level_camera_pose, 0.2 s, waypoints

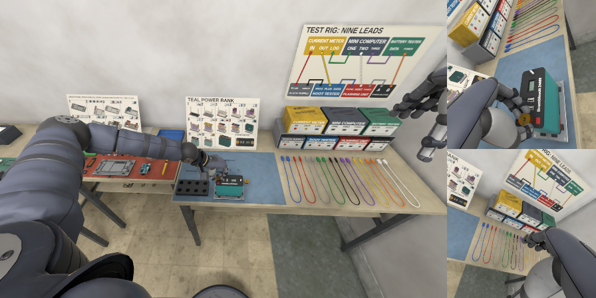R 316 181 223, 0 100 0, 34 0 94, 96, tips 15 -12 123, 21 106 124, 4 106 125, -13 107 122, -28 104 102. L -23 618 432, 0 100 -1, -89 0 -46, 14, tips 16 -31 124, 24 -60 125, 6 -60 125, -10 -43 56, -22 -42 51. Base. Camera 740, 0 71 70, 100 0 0
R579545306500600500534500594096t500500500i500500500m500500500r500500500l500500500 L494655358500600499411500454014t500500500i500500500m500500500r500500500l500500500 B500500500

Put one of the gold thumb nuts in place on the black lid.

L494655358500600499404500471000t499488497i499508497m500506498l501500500
